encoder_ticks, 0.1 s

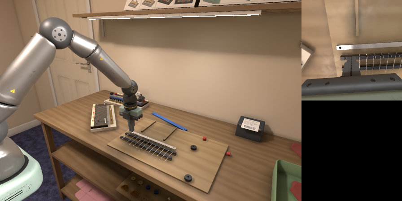R joints 21 37 2 101 -2 42 -21, 536 -178 854, 0 0 -100, 4 -100 0, 1. Torso joints 487. Base. Camera -67 -711 1343, 76 52 -38, 57 -82 0
2290,2466,2071,3200,2029,2525,1810,1,487,0,0,2048

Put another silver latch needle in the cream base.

2302,2428,2114,3209,1998,2556,1698,0,487,0,0,2048
